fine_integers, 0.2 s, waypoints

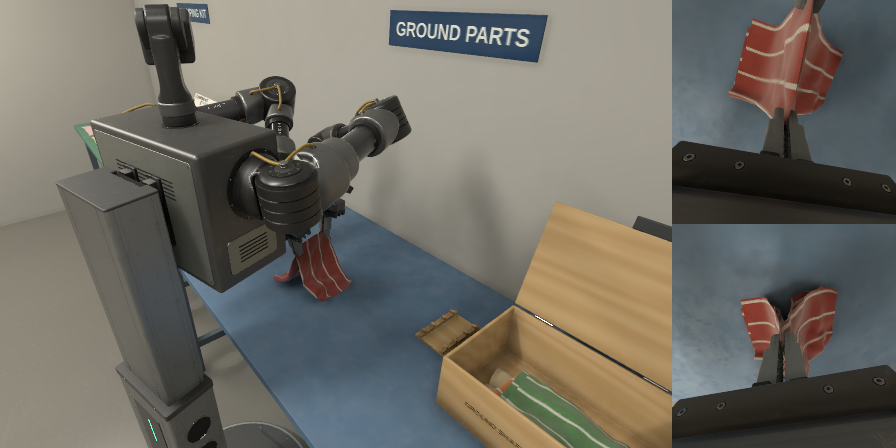R 461 0 148, -11 0 -99, 0 -100 0, 4. L 336 -2 150, 26 -1 -97, 0 -100 1, 4. Base. Camera -370 -711 803, 68 54 -49, 62 -79 -1
46144,-42,14846,-31352,-57,1781,427,33580,-247,15029,31087,-20,4111,372,0,0,0

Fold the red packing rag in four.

46512,44,17930,-31365,-63,1798,654,34091,-158,18117,31122,-23,4061,0,-18,0,-1
